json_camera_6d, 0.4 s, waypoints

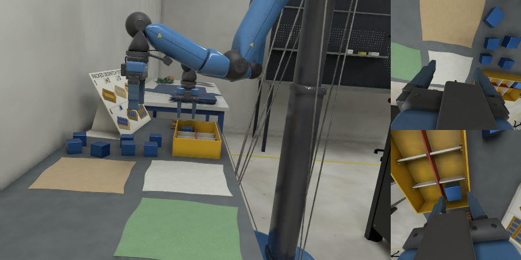R -41 -65 1414, -8 97 25, -100 -7 -3, 53. L -178 -83 970, -7 97 25, 0 -25 97, 94. Base. Camera 1193, 7 -97 -25
{"right": {"position": [-0.041, -0.065, 1.414], "rotation": [0.014, 0.252, -0.968, -0.997, -0.071, -0.033], "gripper": 0.053}, "left": {"position": [-0.178, -0.083, 0.970], "rotation": [-0.997, -0.071, -0.021, -0.002, -0.247, 0.969], "gripper": 0.094}, "base": [0.000, 0.000, 0.000]}

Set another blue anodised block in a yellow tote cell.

{"right": {"position": [-0.123, -0.049, 1.315], "rotation": [0.064, 0.250, -0.966, -0.995, -0.060, -0.081], "gripper": 0.066}, "left": {"position": [-0.179, -0.083, 0.969], "rotation": [-0.997, -0.071, -0.020, -0.002, -0.247, 0.969], "gripper": 0.094}, "base": [0.000, 0.000, 0.000]}
